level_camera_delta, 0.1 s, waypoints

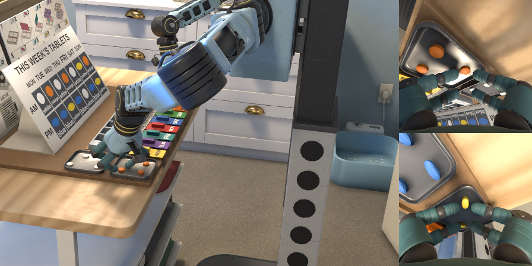R -46 694 1705, 19 96 -20, 72 0 69, 16, tips 19 -16 109, 19 16 109, -19 16 109, -19 -16 109. L -175 691 1242, -22 92 32, -83 0 -56, 20, tips 19 18 109, 19 -18 109, -19 -18 109, -19 18 109. Base. Camera 1492, 2 43 90, 100 -3 0

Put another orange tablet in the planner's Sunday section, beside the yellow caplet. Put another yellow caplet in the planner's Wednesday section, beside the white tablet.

R499500500500501500490t500505500i500495500m500495500r500505500 L500500500500500499490t500495500i500505500m500505500r500495500 B501500500
